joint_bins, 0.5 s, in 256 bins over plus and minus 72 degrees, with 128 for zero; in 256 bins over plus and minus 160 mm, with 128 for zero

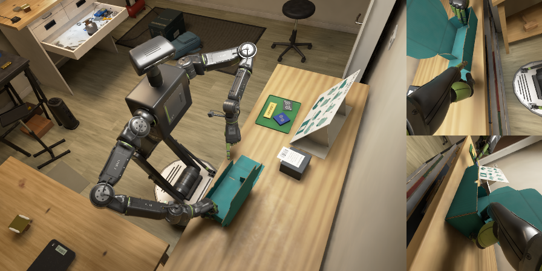R joints 48 82 -78 106 -37 21 65, 444 -311 892, 54 8 -84, 20 95 22, 2, tips 10 30 123, 24 46 124, 7 49 126, -10 43 55, -22 41 51. L joints 100 37 -117 125 70 -46 34, 348 63 923, -10 18 -98, -47 86 20, 0, tips 28 -83 87, 27 -143 97, 5 -40 64, -10 -38 58, -21 -38 54. Torso joints 451. Base. Camera 751 -705 2138, -36 49 -79, 87 47 -11

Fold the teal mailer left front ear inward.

128 128 128 128 128 128 128 0 128 128 128 128 128 128 128 128 128 128 128 128 128 128 128 124 113 129 93 161 134 77 0 128 128 128 127 126 125 128 128 128 128 128 128 128 128 128 129 128 128 128
